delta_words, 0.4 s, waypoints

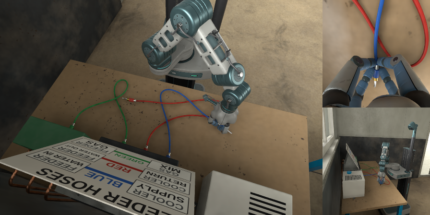R 233 810 340, 0 100 0, 99 0 12, 14, tips 0 -11 158, 15 0 158, 0 22 156, -19 0 156. Base. Camera 830, -4 88 47, 100 4 0

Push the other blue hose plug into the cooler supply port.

R left 1 up 46 near 26 cw 9 close 14t500525484i465500476m500469481r529500481 B500500500
